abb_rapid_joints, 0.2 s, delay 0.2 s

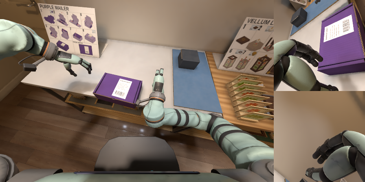R joints 40 30 -63 131 -15 -127 113, 461 -103 944, 84 -22 -50, 49 -12 86, 19, tips 13 23 105, 18 55 105, 4 55 105. L joints 69 91 -55 112 139 -67 -23, 460 262 965, 0 0 -100, -30 95 0, 52, tips 13 -7 105, 18 -71 105, 3 -71 106. Torso joints 193. Base. Head 0 49. Camera 166 1 1296, 51 0 -86, 0 -100 0
T_ROB_R: MoveAbsJ [40.4,29.6,-63.4,131.3,-15.4,-126.6,112.5], vmax, fine, tool0;
T_ROB_R: g_MoveTo 19.1;
T_ROB_R: Set_thumb [13.1,23.4,104.7];
T_ROB_R: Set_index [17.7,55.1,105.2];
T_ROB_R: Set_middle [3.8,54.9,104.9];
T_ROB_L: MoveAbsJ [69.0,91.5,-54.7,112.4,139.0,-67.1,-22.5], vmax, fine, tool0;
T_ROB_L: g_MoveTo 51.9;
T_ROB_L: Set_thumb [12.9,-6.6,104.8];
T_ROB_L: Set_index [17.8,-71.2,105.2];
T_ROB_L: Set_middle [3.3,-70.9,105.7];
Set_torso [193.4];
Set_base [0.0,0.0,0.0];
Set_head [0.1,48.6];

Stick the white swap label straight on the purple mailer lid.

T_ROB_R: MoveAbsJ [40.2,30.7,-62.6,133.2,-14.8,-126.7,111.7], vmax, fine, tool0;
T_ROB_R: g_MoveTo 46.9;
T_ROB_R: Set_thumb [13.0,6.6,103.7];
T_ROB_R: Set_index [17.7,72.0,105.2];
T_ROB_R: Set_middle [3.8,70.8,104.9];
T_ROB_L: MoveAbsJ [71.8,87.1,-57.5,116.5,135.6,-68.0,-21.5], vmax, fine, tool0;
T_ROB_L: g_MoveTo 51.6;
T_ROB_L: Set_thumb [13.0,-6.5,104.8];
T_ROB_L: Set_index [18.0,-72.0,105.3];
T_ROB_L: Set_middle [3.5,-70.9,105.7];
Set_base [-0.1,0.0,0.0];
